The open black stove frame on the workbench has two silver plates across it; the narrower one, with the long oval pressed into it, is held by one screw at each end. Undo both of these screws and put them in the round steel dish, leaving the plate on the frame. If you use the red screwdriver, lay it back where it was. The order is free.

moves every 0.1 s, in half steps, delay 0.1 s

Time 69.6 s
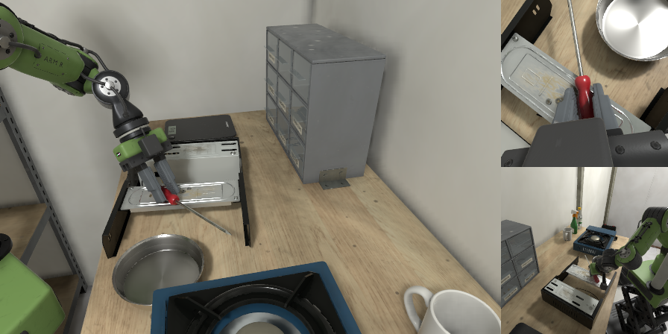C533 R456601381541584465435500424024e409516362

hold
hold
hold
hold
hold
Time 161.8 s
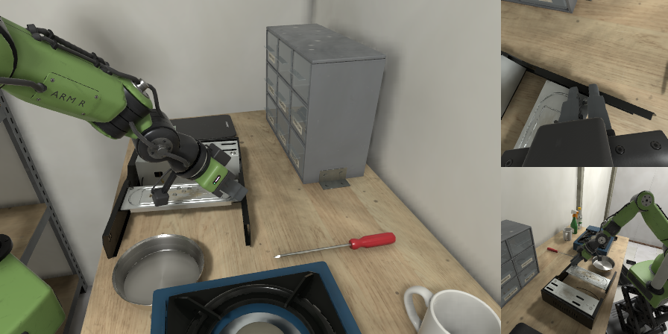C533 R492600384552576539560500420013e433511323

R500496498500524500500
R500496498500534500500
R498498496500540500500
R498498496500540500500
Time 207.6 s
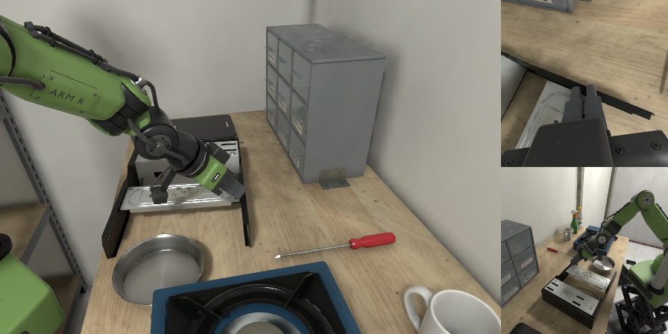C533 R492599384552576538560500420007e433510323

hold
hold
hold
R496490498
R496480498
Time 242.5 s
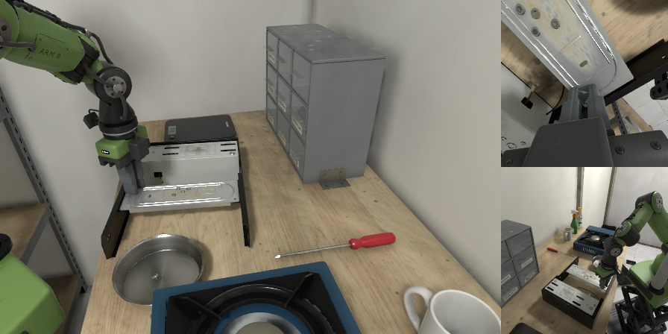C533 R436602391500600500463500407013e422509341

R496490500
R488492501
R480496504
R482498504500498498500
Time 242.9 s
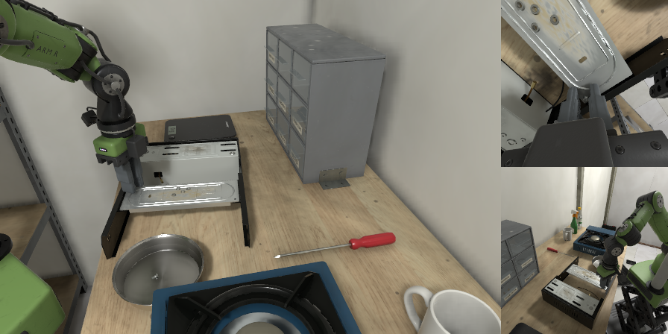C533 R434601392500600500463500407016e421508342

R492498503500506498500
R498498500500540500500
R500500498502578500500
R500498496502594500500
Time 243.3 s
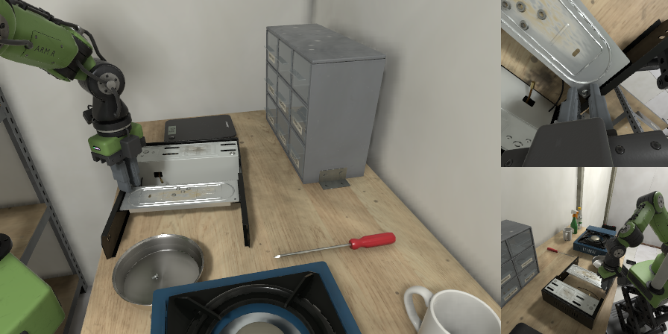C533 R433602393501600500438500422016e422509342

R498498498500596500500
R498498498500598500500
R498498500500598500500
R500498498500596500500
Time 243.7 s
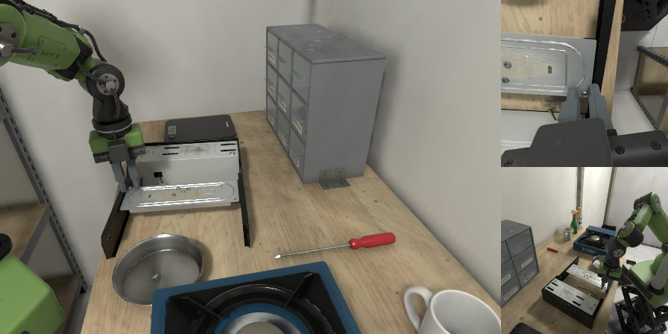C533 R433601393500600500401500483016e424510341

R498498498500596500500
R498498498502596500500e518516498
R498498498502592500500
R498498498500556500500
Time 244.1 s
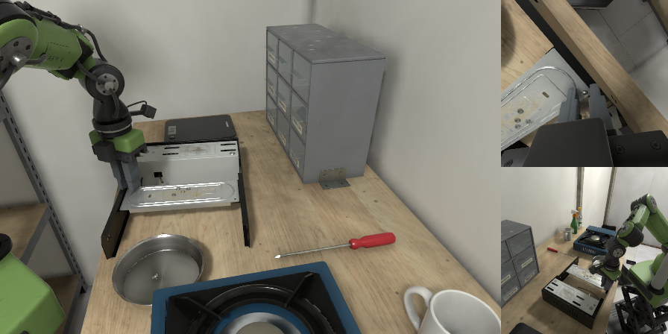C533 R433602392500600501415500552016e428513341

R498498498500520500500
hold
hold
hold
hold
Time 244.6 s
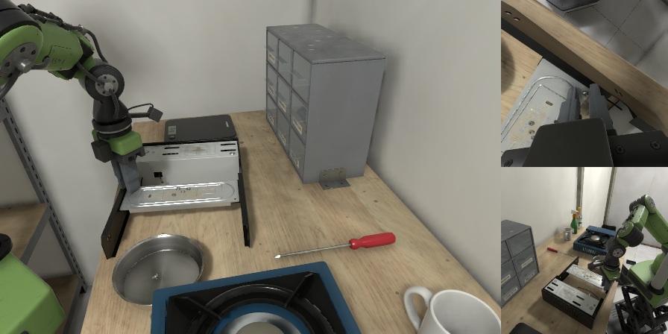C533 R433602392500600500420500559016e428513341

hold
hold
R500498500
hold
hold
R498498498
R498498498500500500484
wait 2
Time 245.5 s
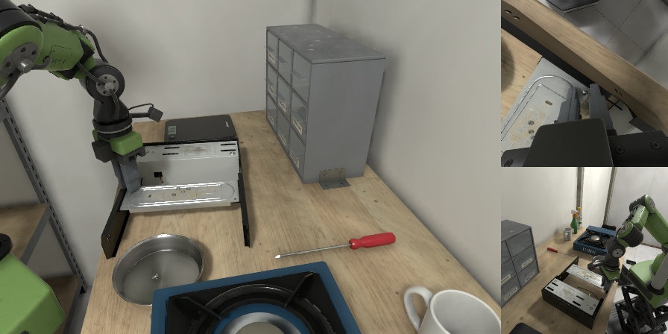C533 R433602393500600500420500559016e428514341

hold
hold
hold
R498498498500476500500
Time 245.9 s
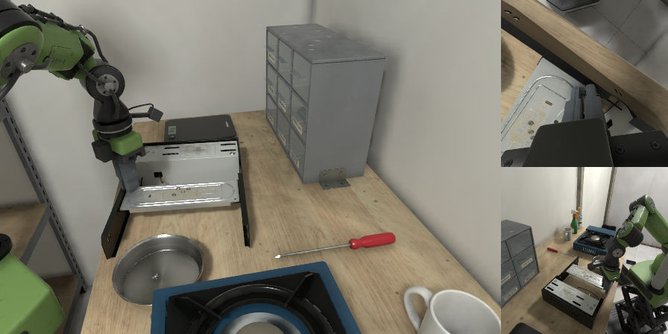C533 R433602393500600500420500559007e428514341

R498498498500436498500
R498498498500408498500
R498498498500400500500
R498498498498398500500
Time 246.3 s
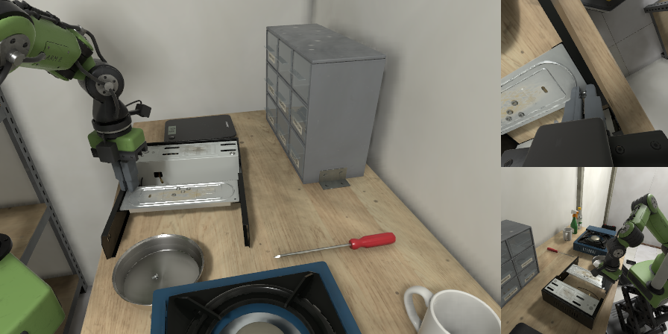C533 R433602393500600500400500504007e426511341

R498498498500396500500
R500498498500398500500
R500498498500398500500
R500498498500398498500
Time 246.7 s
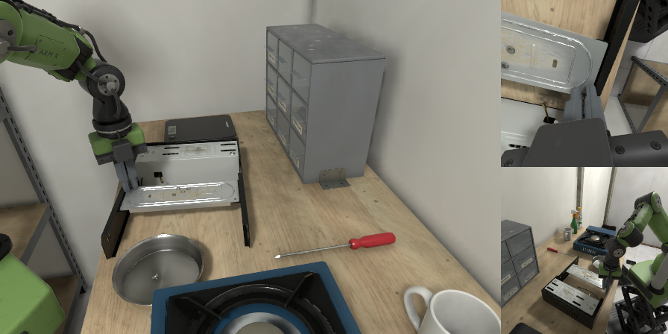C533 R433602393500600500426500433007e423509342

R500498498500398498500
R500498498500398500500
R500498498498398500500
R500500498500398498500
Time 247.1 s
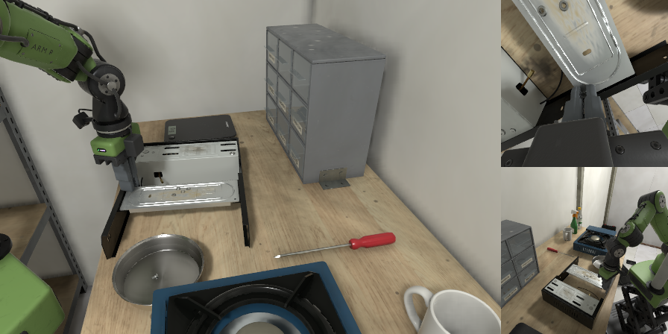C533 R433602392500600500494500400007e420507342

R500500500500398498500e494498505
R500500500500396500500
R500500500500398500500
R500500500500398498500
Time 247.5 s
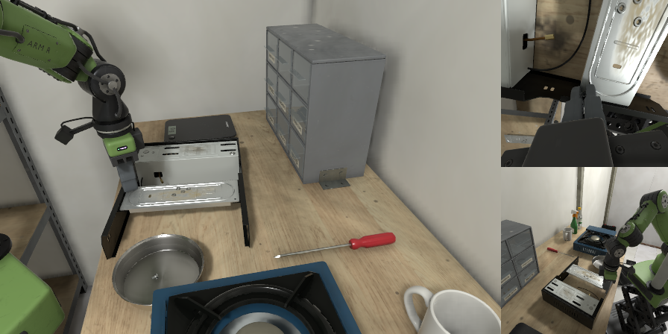C533 R433602392500600500565500424007e418506343

R500500500500398498500
R500500500500398500500
R498500500500398500500
R498500500500398498500
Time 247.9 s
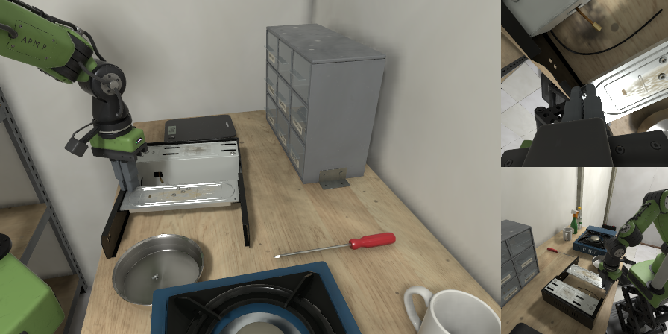C533 R433601392500600500600500491007e415505344

R498500500500396498500
R498500500500396500500
R498500500500398500500
R498500500500398500500
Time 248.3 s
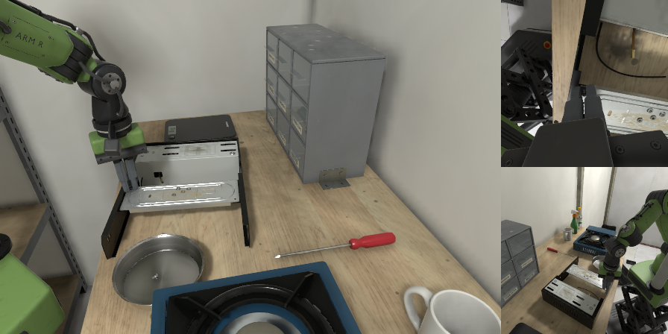C533 R433601392500600500578500563007e412504345

R498500500500398500500
R498500500500396500500
R498500500500396500500
R498500500500398500500
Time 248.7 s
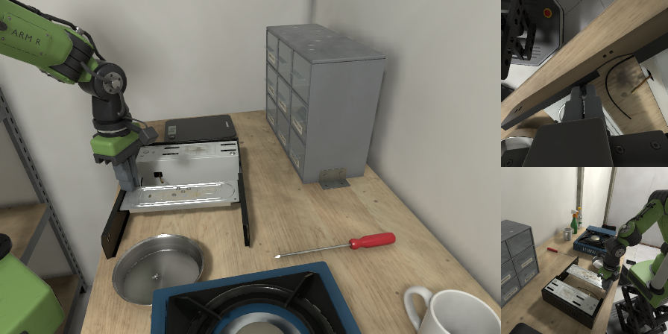C533 R433601392500600500511500599007e410503346

R498500500502398500500
R498500498502420500500
R498500498500462500500
hold
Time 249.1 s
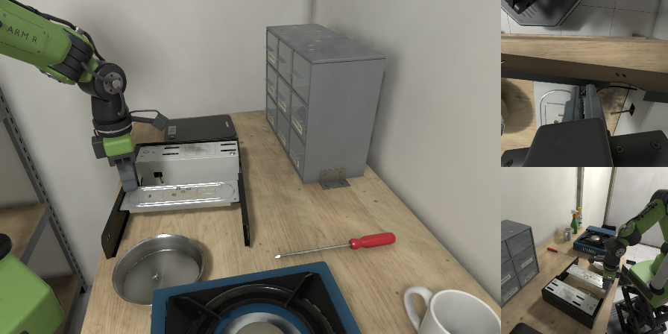C533 R433601392500600500458500591007e408503347

hold
R498500498500500500510
R498500498500500500508
hold
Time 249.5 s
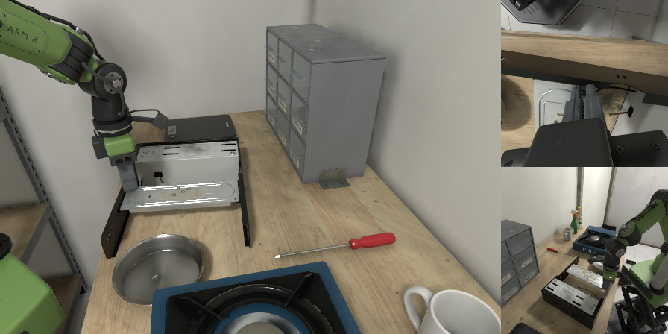C533 R433601392500600500457500590008e408503347

hold
hold
hold
R498500498500508498500
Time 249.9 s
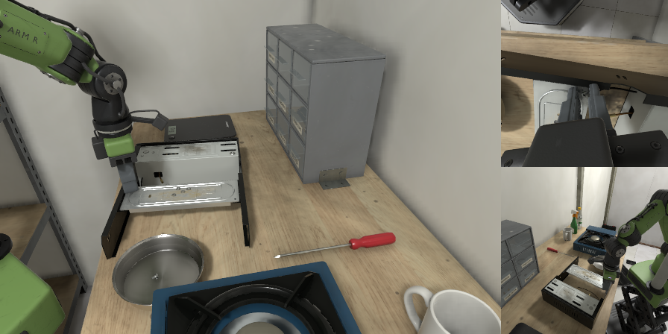C533 R433602392500600500457500590015e408503347

R498500498500544500500
R498500498500582500500
R500500500500600500500
R500500500502602500500
